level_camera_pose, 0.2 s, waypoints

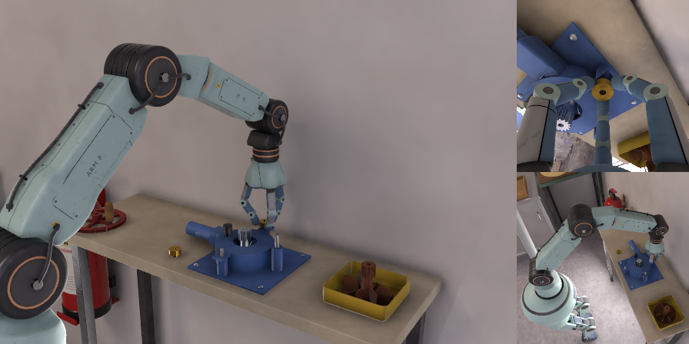R 18 536 1220, 0 100 0, 97 0 -26, 26, tips 0 -21 147, 19 10 146, -18 11 147. Base. Camera 606, 0 32 95, 100 0 0
R504634555500600500597500474026t500500500i500500500m500500500 B500500500

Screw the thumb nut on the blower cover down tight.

R504634555500600500597500474032t500497500i502502500m497502500
